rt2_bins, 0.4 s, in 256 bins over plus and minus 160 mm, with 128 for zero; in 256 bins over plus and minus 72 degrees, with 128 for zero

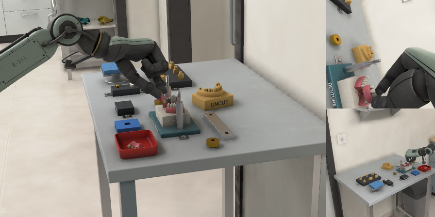R 714 24 98, 44 -42 -79, 87 41 27, 0, tips 19 45 148, 22 64 151, 8 53 82, -13 49 73. Camera 296 -1141 495, 32 88 -34, 93 -36 -4

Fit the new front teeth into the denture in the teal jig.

0 129 125 123 128 127 128 255 128 128 128 128 128 128 128 128 128 128 128 128
